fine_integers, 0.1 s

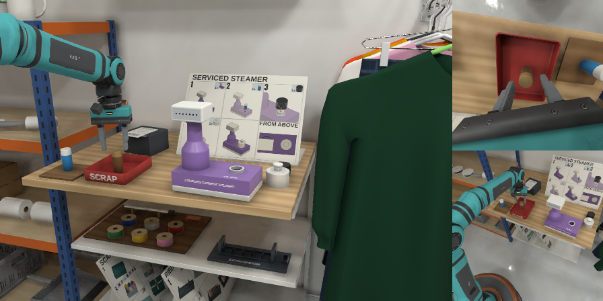R 678 304 87, 1 0 -100, -71 71 -1, 52. Camera 30 -729 443, 71 64 -30, 67 -75 -1
67786,30417,8711,-12010,28958,-52,5231

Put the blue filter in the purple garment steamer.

65533,33545,11870,-12019,28974,-56,5231
